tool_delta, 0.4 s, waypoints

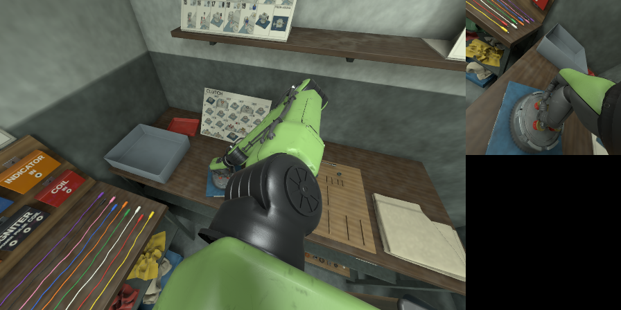R -64 675 397, 8 100 2, -94 7 33, 0, tips 17 35 107, 18 57 109, 7 44 74, -10 40 66. Base. Head -66 52. Camera 767, 0 79 61, 100 0 0

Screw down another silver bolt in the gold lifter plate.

R500500501500500502501t501504497i501494496m500500496r500500496 B500500500
